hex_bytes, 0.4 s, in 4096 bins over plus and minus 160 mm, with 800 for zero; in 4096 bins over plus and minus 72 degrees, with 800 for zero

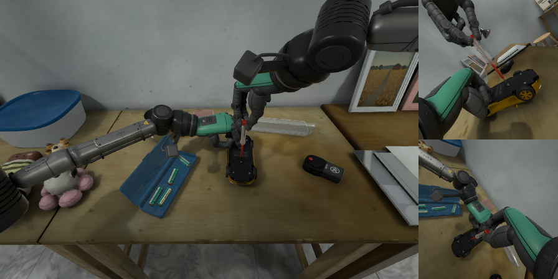R 74 240 320, -2 100 5, -45 -5 89, 2, tips 15 39 124, 24 57 125, 6 54 125, -10 43 56, -22 41 52. L 74 366 380, 59 80 6, -80 60 -5, 0, tips 21 -44 80, 17 -50 125, 6 -44 74, -10 -40 66, -22 -39 60. Base. Head 5 25. Camera 416, -2 67 74, 100 2 0

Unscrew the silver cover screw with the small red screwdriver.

7E980C7FE808839406FF2800800800800800800800800800800800800800800800800800800800800800FFF800800800800800800800800800800800800800800800800800800800800
